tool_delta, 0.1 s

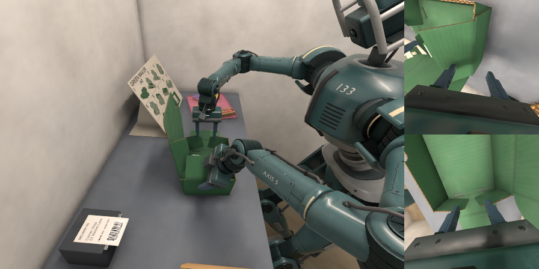R 25 526 736, -1 100 1, -100 -1 -1, 58. L 17 495 478, -44 80 42, -18 38 -91, 70. Base. Camera 615, 1 58 81, 100 -2 0

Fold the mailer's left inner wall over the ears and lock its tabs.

R502499513501500499484 L502493511500500500501 B500500500
